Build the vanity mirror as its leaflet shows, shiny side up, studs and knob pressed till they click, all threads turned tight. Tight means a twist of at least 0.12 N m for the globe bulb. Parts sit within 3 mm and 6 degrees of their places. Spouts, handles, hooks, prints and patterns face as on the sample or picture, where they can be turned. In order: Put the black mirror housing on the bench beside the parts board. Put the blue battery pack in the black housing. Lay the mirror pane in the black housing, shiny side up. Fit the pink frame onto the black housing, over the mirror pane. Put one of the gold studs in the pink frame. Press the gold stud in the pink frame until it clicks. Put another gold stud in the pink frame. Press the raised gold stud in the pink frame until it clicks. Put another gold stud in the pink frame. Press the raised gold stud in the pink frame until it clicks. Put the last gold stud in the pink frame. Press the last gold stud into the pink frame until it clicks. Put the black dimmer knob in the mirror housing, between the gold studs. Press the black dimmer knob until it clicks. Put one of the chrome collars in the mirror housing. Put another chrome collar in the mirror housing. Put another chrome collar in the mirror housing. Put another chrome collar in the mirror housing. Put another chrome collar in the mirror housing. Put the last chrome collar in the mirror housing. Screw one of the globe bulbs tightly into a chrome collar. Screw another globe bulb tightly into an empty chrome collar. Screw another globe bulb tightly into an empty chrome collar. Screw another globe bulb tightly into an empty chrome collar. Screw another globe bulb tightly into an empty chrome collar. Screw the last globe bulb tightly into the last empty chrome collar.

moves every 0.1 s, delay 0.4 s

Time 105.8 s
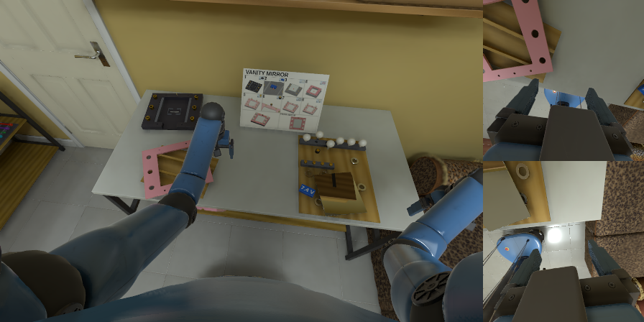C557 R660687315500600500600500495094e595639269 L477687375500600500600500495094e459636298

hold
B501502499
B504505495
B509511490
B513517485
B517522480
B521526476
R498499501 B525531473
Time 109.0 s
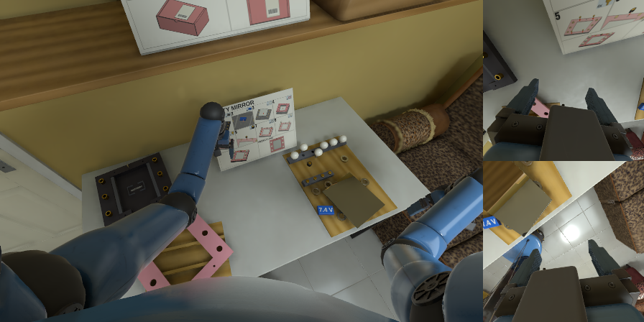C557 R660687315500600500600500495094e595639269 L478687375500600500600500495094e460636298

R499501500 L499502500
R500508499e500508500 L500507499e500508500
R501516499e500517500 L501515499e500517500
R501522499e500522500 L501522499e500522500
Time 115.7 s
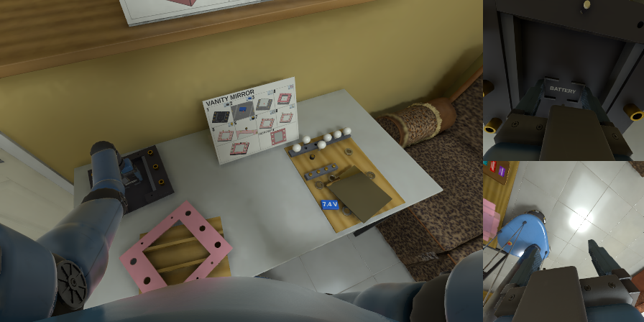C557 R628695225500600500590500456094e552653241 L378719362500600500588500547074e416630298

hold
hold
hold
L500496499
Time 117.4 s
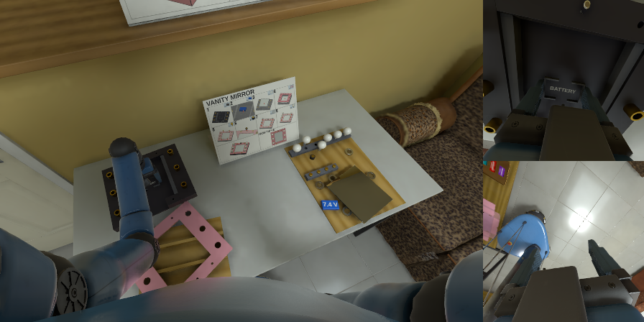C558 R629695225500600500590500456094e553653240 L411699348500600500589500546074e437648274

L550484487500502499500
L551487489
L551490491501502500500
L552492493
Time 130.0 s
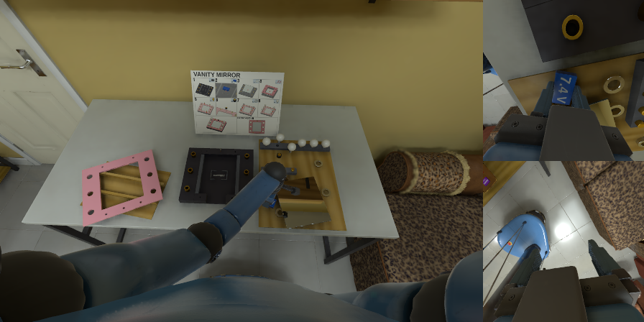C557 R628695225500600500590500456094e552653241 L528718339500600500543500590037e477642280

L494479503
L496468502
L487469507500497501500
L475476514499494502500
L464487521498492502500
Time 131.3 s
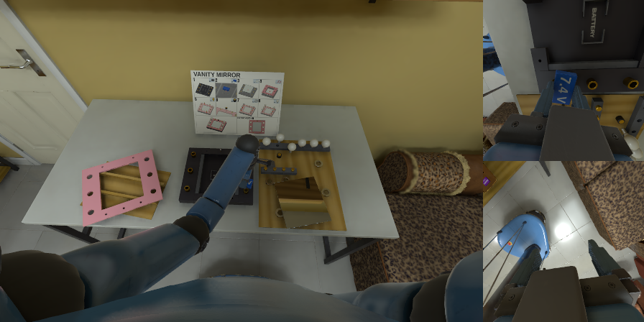C557 R628695225500600500590500456094e552653241 L501702354496600496525505597037e467642285

L474513515499494501500
L486515508
L496514502500499501500
L501508499
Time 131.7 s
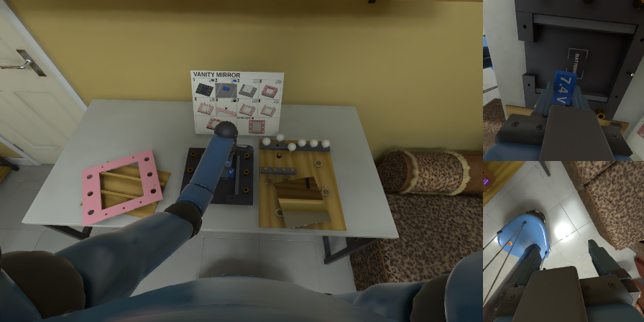C557 R628695225500600500590500456094e552653241 L480702367494600492508508599037e461638295

hold
hold
hold
L502506500500500494500
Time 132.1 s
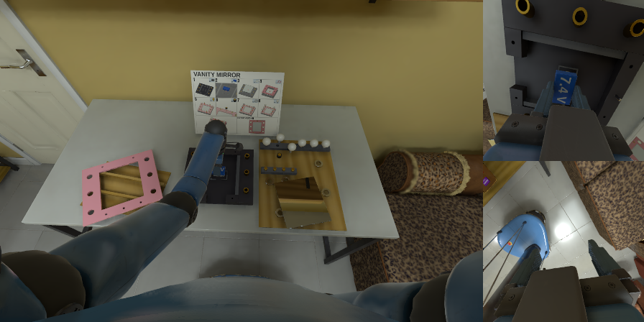C557 R628695225500600500590500456094e552653241 L475708370493599491503509599037e460635298

L505513501500499489500
L503514500500499492500
L501510500
L500507500
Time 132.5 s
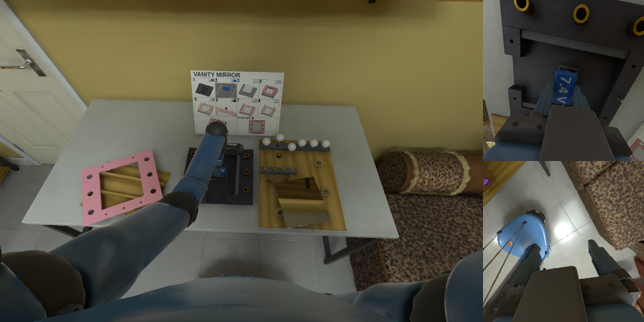C557 R628695225500600500590500456094e552653241 L475708370494599491504509600037e460636298

L500505501
L498502503
L496500503
L497501502503500501500
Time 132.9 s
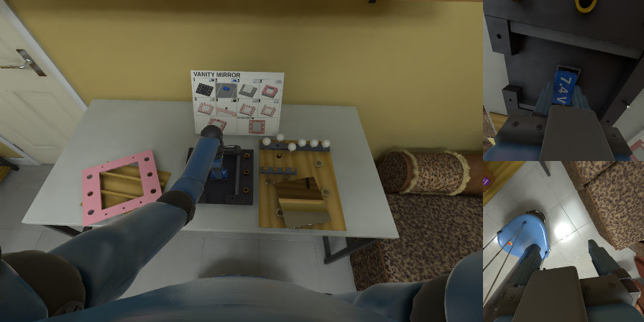C557 R628695225500600500590500456094e552653241 L476714370504600491503509600037e458635299

L500503500506500503500
L500504500506500504500
L501505500505501504500
L501506499
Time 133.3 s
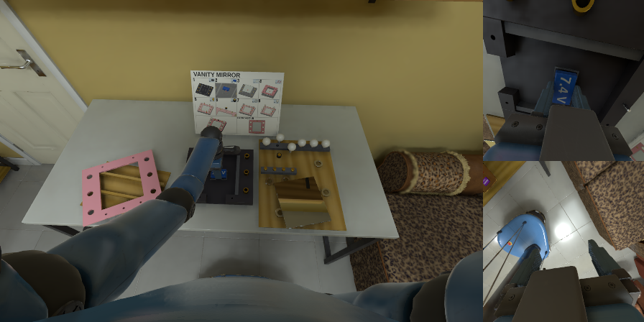C557 R628695225500600500590500456094e552653241 L475715370504600491504508600037e458635299

L501506498
L501506498499500501500
hold
hold
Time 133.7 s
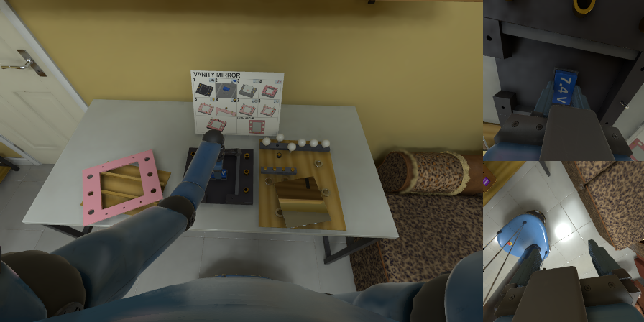C557 R628695226500600500590500456094e552654242 L475716371499600500504500600037e459638296

L501503498
L501501498
L499501499499499501500
hold
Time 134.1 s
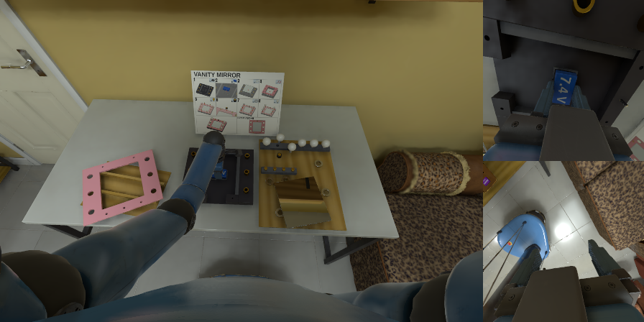C557 R628695226500600500590500456094e552654242 L476716371499600501504499600037e459638295

L499502498
L500502497500499501500
L501502497
L502502498499500500500
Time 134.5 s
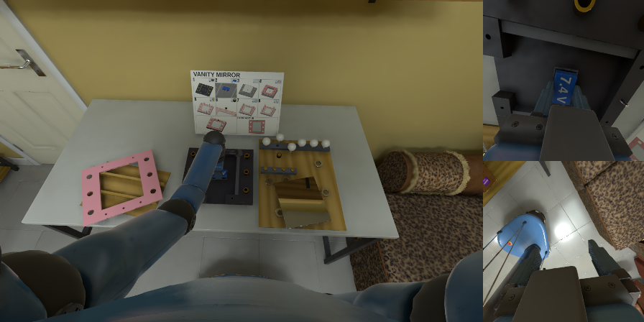C557 R628695225500600500590500456094e552653241 L476715370499600500503500600037e459639294

L502502499499501500500
L502502500499502500500
L501502501499502500500
L500502501499502500500
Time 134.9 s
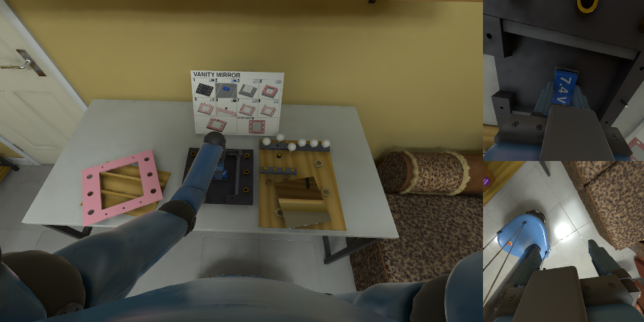C557 R628695225500600500590500456094e552653241 L476715370498600501502499600037e459639294

L498503500
L498503499
L499503498500499501500
L500504498
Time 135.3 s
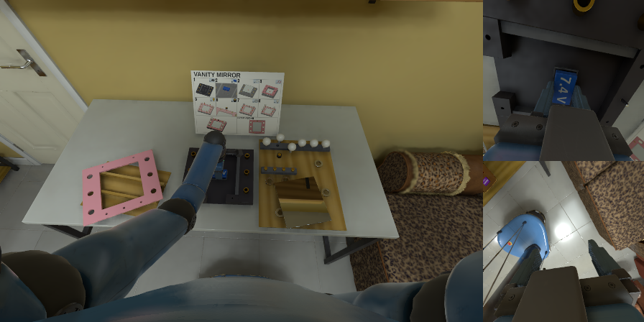C557 R628695225500600500590500456094e552653242 L476715371499600500505500600037e459638295

L500504498500499501500
hold
hold
L500502499
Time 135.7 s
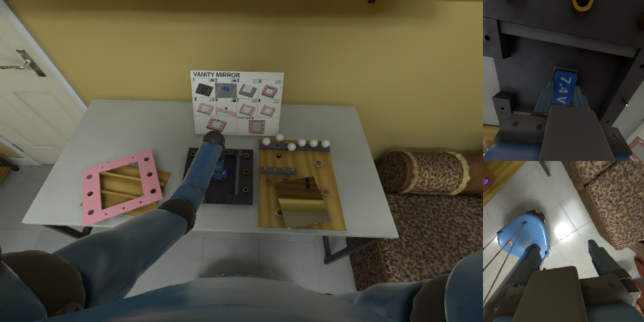C557 R628695225500600500590500456094e552653241 L476715371499600501505499600037e458638295

L500501498
L500501497499499501500
L501501496
L502501497
L503500500499501500500
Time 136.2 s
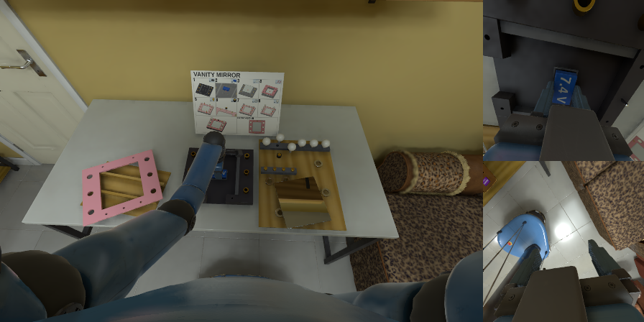C557 R628695225500600500590500456094e552654241 L476715371499600501504499600037e459639294

L502500502499502499500
L501500503500502499500
L499500502
L498500501
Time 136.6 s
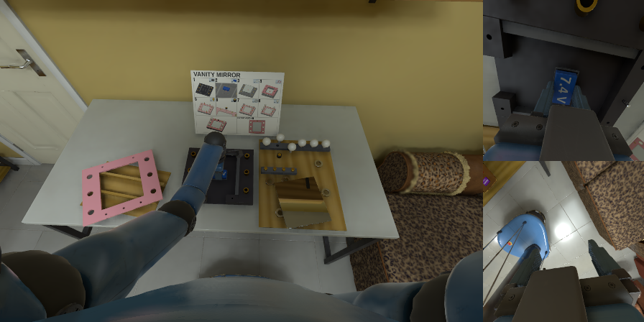C557 R628695225500600500590500456094e552653241 L476716370498600500504500600037e459639294

L498500499501499500500
L499499498
L501500497500499500500
L503500497499498500500
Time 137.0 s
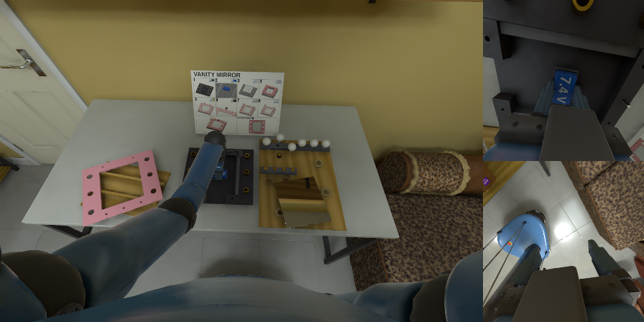C557 R628695225500600500590500456094e552653241 L476716370498600500506500600037e459638295

L503500499499498500500
L503500500499498500500
L502500501
L501500502
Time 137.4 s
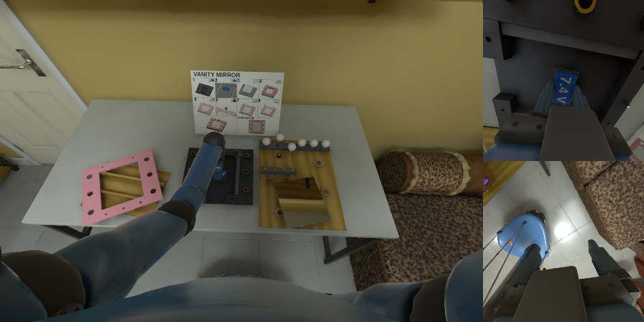C557 R628695225500600500590500456094e552653241 L476716370498600501504499600037e459639293

L501501501500500499500
L500501500501502500500
L500501499
hold
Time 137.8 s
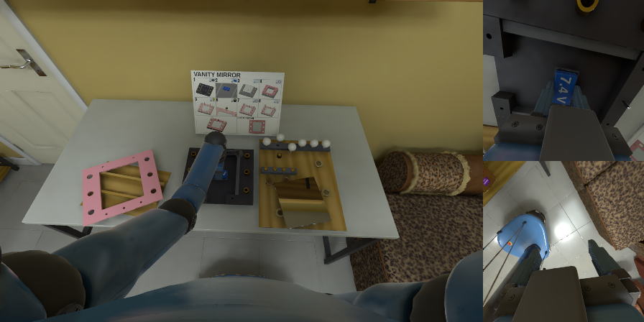C557 R628695225500600500590500456094e552653241 L476716370498600500502500600037e459638295

hold
hold
L500501500499500499500
hold
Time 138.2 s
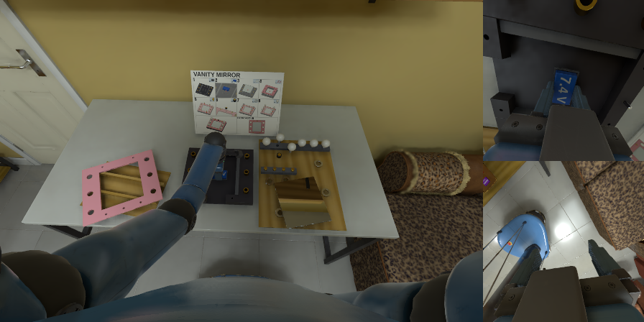C557 R628695225500600500590500456094e552653241 L476717370498600501504500600037e459638294

hold
hold
L500500499500500500515
hold
hold
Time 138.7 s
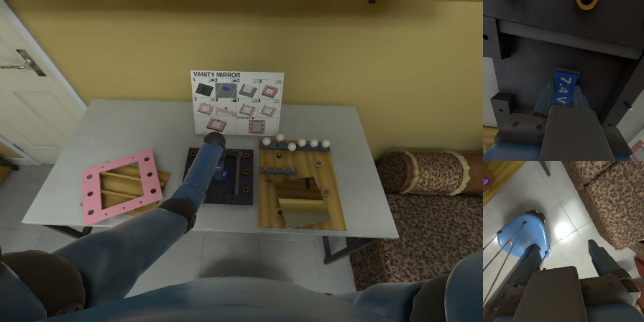C557 R628695225500600500590500456094e552653241 L476717370499600500504500600037e459638295

hold
hold
hold
hold
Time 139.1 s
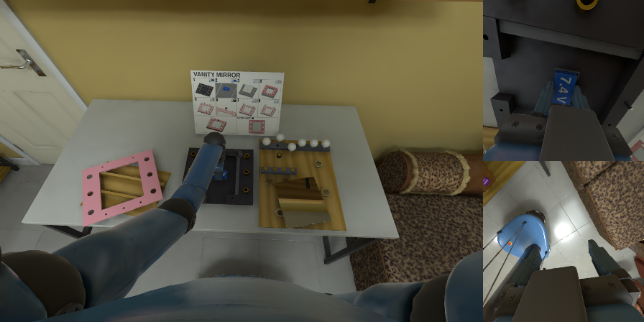C557 R628695225500600500590500456094e552653241 L476717370499600500504500600051e459638295

hold
L500493500
L500485500
L500476500
L500470500
L500474500
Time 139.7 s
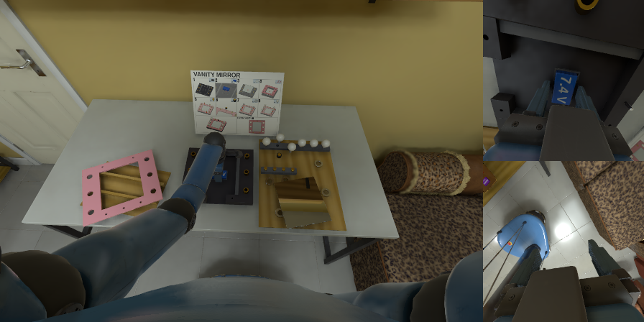C557 R628695225500600500590500456094e552653241 L476716370499600500504500600052e459638294

L500482500
L500491500
hold
hold
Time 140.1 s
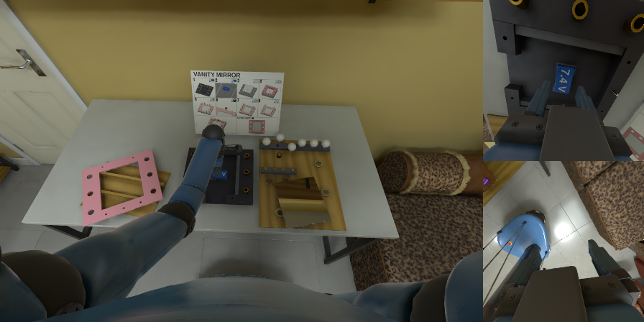C557 R628695225500600500590500456094e552653241 L476705370499600500504500600052e458640293

hold
B499497499
B497491497
B494485494
B492478491
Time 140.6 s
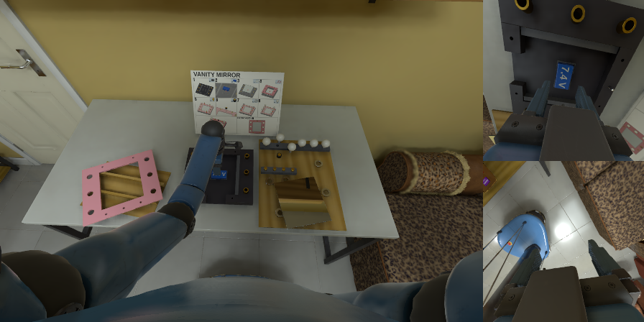C557 R628695225500600500590500456094e552653241 L476703370499600500504500600052e458640292

B490473489
B488468488
B487464486
B486460484
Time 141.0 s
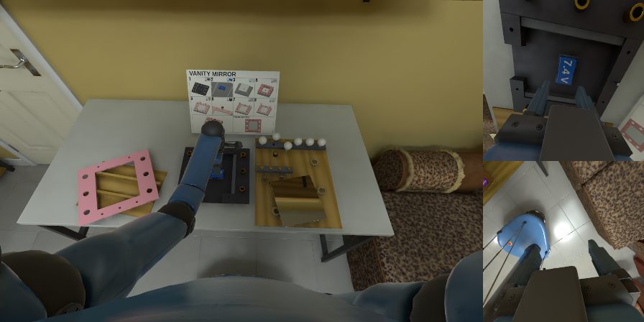C558 R629695225500600500590500456094e552653241 L477703370499600499504501600052e458640292

B484458483
B483456483
B483455482
B483455482
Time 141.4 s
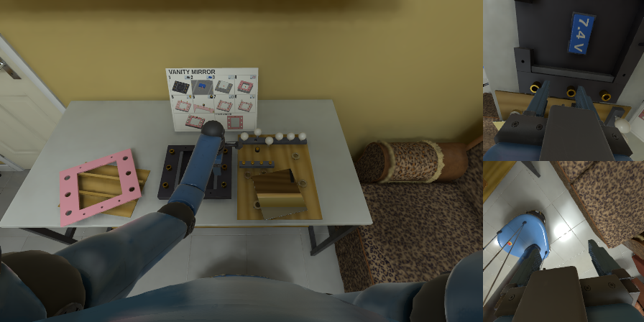C557 R628695225500600500590500456094e552653241 L476703370499600500504500600052e459640292

B483456482
B484457483
B485459484
B487463485
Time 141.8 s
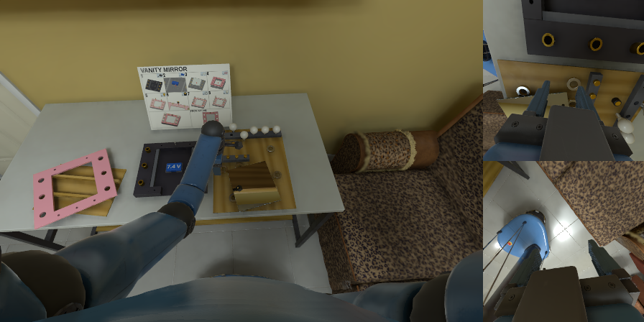C557 R628695225500600500590500456094e552653241 L476703370499600500504500600052e458640293

B488468487
B490472489
B491477491
B494482493
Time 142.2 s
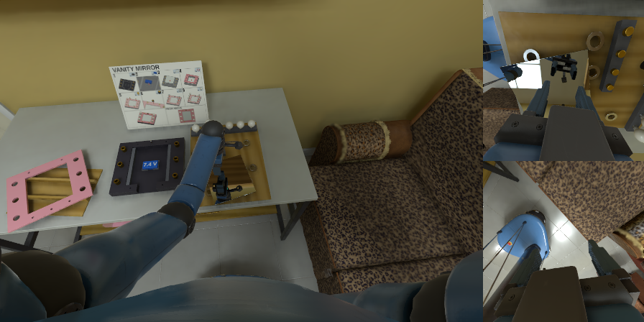C557 R628695225500600500590500456094e549653242 L476702370499600500504500600052e456640293

B496489495
B498495498
hold
hold
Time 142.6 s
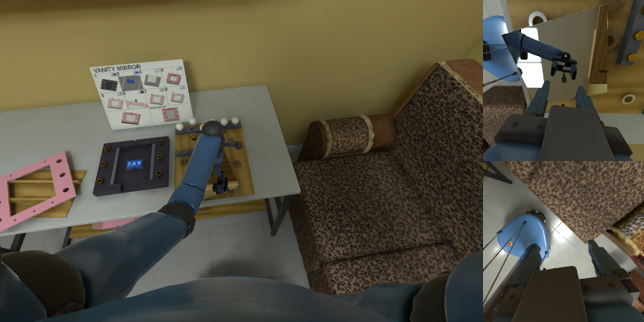C557 R628695225500600500590500456094e550653242 L476702370498600500504500600052e457640293

hold
hold
hold
L504501500502501499500
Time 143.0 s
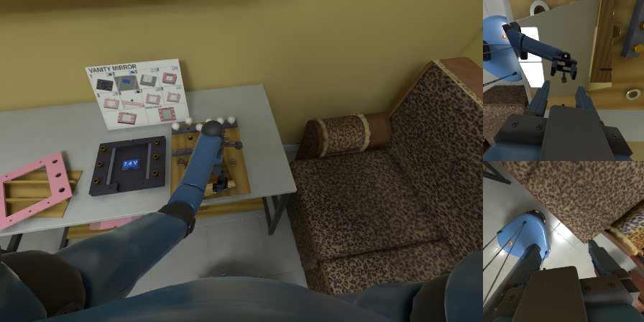C557 R628695225500600500590500456094e552653241 L476703370499600500504500600052e458640292

L507503502504502497500
L511505503507504494500
L515506504509506491500
L518506505511507490500
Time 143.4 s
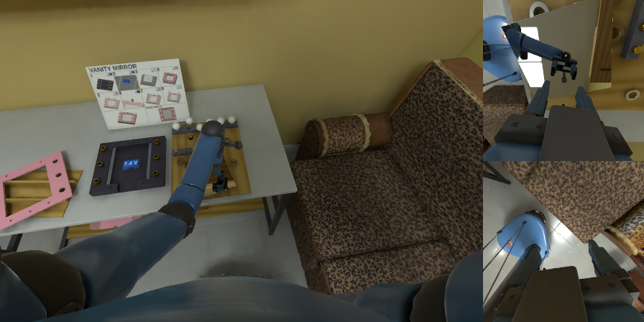C557 R628695225500600500590500456094e552653241 L476703370499600501505499600052e458640292

L521504505513507490500
L523501504514507489500
L523499504514506489500
L522497504515506490500
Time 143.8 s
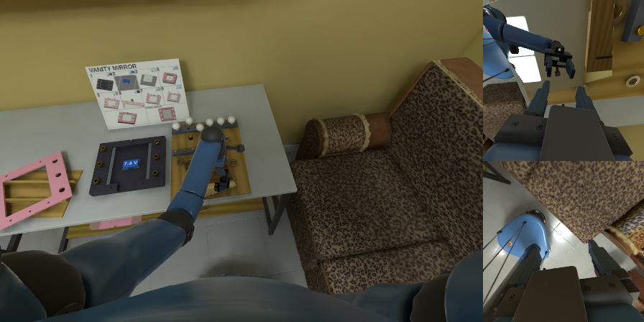C557 R628695225500600500590500456094e552653241 L482705372510599511511488599052e458642288

L521494504515505490500
L521492503515504490500
L521489502515504490500
L520487501515504490500
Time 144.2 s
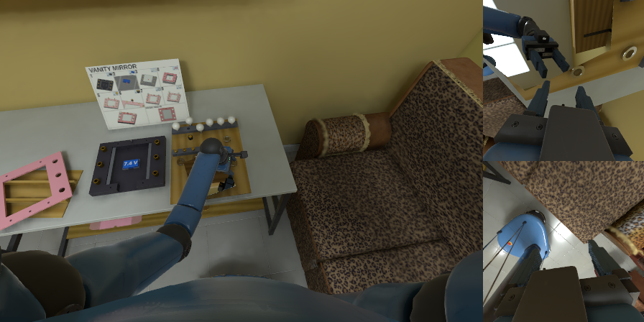C557 R628695225500600500590500456094e552653241 L493705374529590532517462591052e456647278

L518485501516503490500
L517483500516501490500
L516481499516500490500
L513479499516500491500
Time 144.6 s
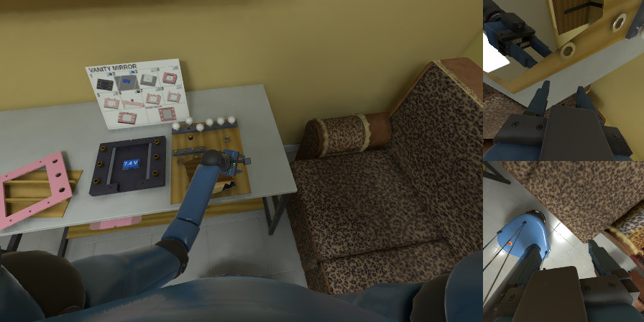C557 R628695225500600500590500456094e552653241 L502701375544575549515440579052e454650270

L511478498516499491500
L509477497516497491500
L506477496516496492500
L502477496516494492500
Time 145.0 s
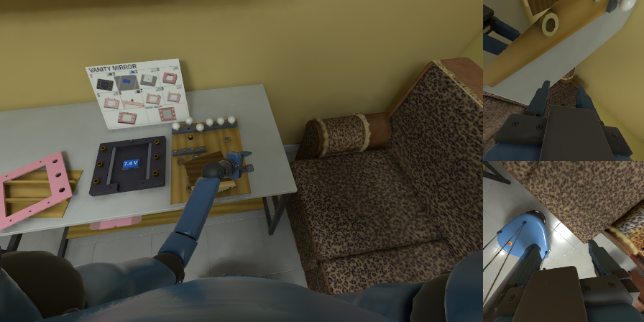C557 R628695225500600500590500456094e552653241 L509692375554554564506421561052e453652261

L499478495515492492500
L495480493514491493500
L493482492513490493500
L492487494510491495500
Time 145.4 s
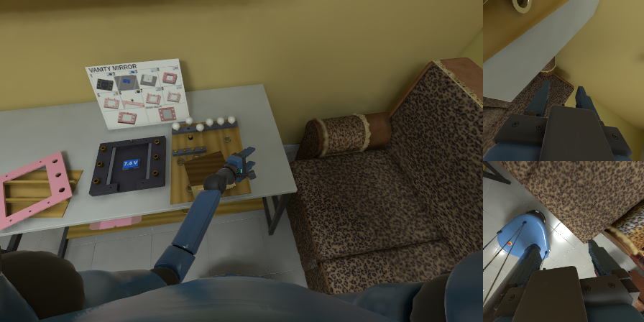C557 R628695225500600500590500456094e552653241 L512682373555530578492409540052e450653254

L492494496506492497500
L493496496504493498500
L493497496503493499500
L491497495504492499500
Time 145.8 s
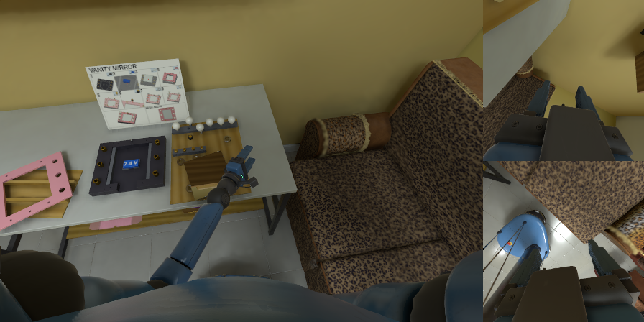C557 R628695225500600500590500456094e552653241 L509675371545510589479405521052e448654248

L485499491505488498500
L479503487504484499500
L476509485502482500500
L475514484501482502500
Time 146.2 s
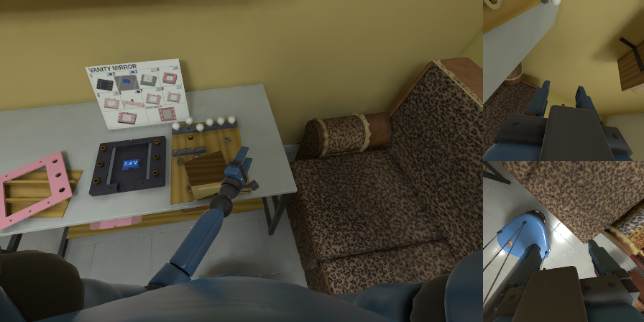C557 R628695225500600500590500456094e552653241 L505674369534503594474404512052e447654245

L475518483499482504500
L475522481496482505500
L476524479495483506500
L478525477494484507500
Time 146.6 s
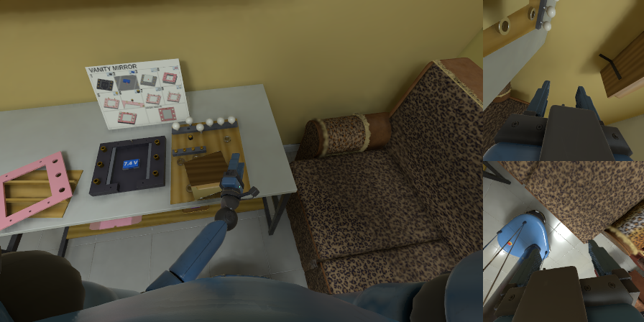C557 R628695225500600500590500456094e552653241 L495677362509499600473404501052e445653242

L480524476493485508500
L481524476492486509500
L483523477492488509500
L487521481493490507500
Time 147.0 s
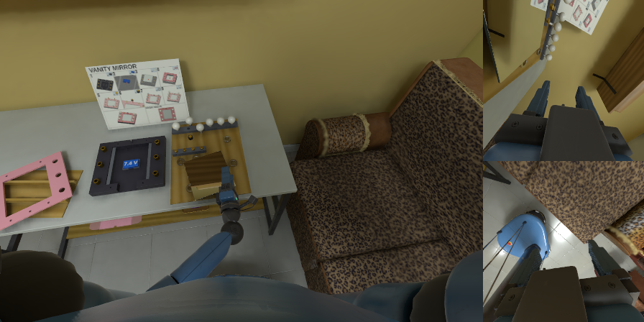C557 R628695225500600500590500456094e552653241 L486686354487505599480402502052e444653241

L492519488496494504500
L497515495498497502500
L499507499
hold
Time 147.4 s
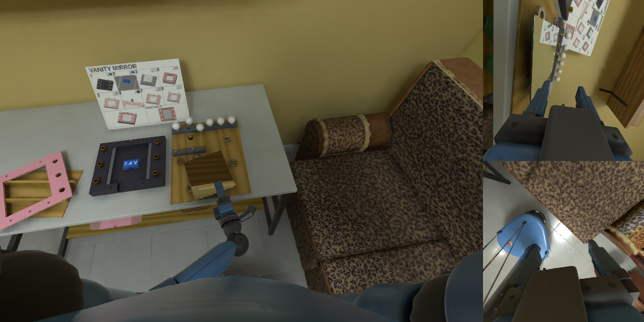C557 R628695225500600500590500456094e552653241 L477698343465513593493401511052e444653242

L500500500
hold
L500501500
L499506500
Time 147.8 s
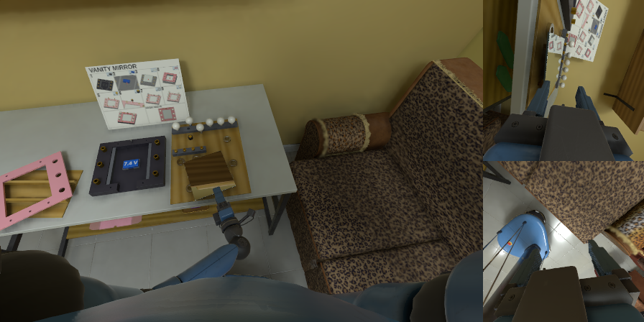C557 R628695225500600500590500456094e552653241 L476702341462514591495401513052e445653244

L498511501500501500500
L496513506
L494512511500501500500
L493508515
L493504517
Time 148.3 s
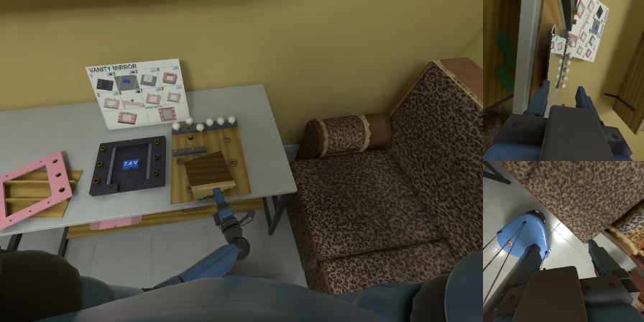C557 R628695225500600500590500456094e552653241 L476705342463514592495401513052e446654244

L493502515
L495501511
L498501505
hold
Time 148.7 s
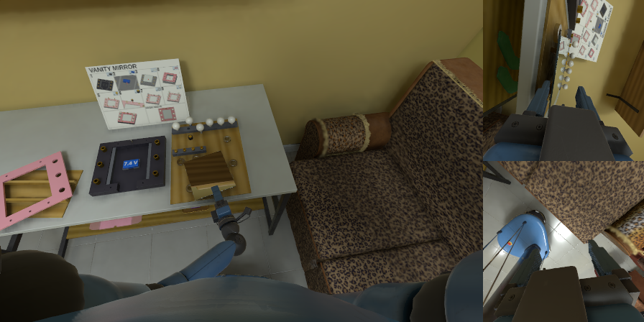C557 R628695225500600500590500456094e552653241 L473709348463514592495401513052e449653247

hold
L500499499500500500460
L500500500500500500460
L500500500500500500460
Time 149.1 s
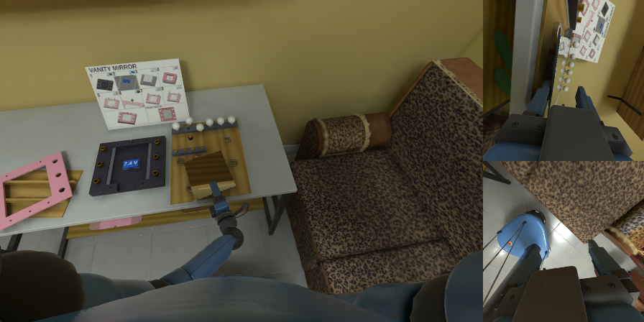C557 R628695225500600500590500456094e552653241 L472709351463514592495401513052e450653249

hold
L500499500500500500460
hold
hold
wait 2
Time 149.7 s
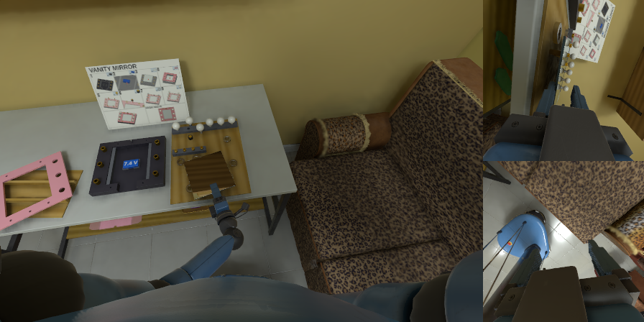C557 R628695225500600500590500456094e552653241 L472709351463514592495401513026e450653248

hold
L500498500
L500492500
L498482500
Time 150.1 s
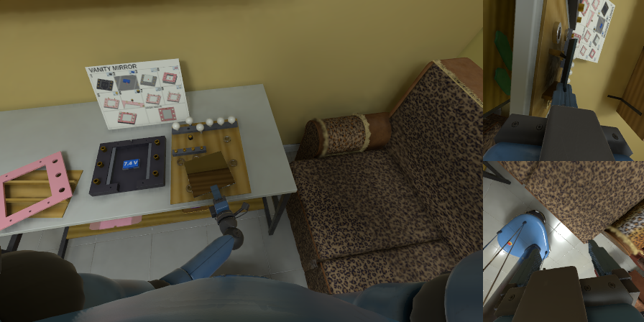C557 R628695225500600500590500456094e552653241 L472709351463514592495401513004e450653249

L492470500
L483466502503501501500
L466478504504502501500
L453491506503503500500
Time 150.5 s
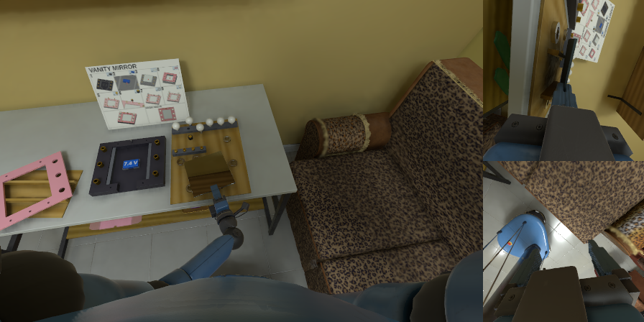C557 R628695225500600500590500456094e552653241 L472707350464516592494401515003e448654246

L447497507502502500500
L447498507503502500500
L448498507503502500500
L452498506502502500500
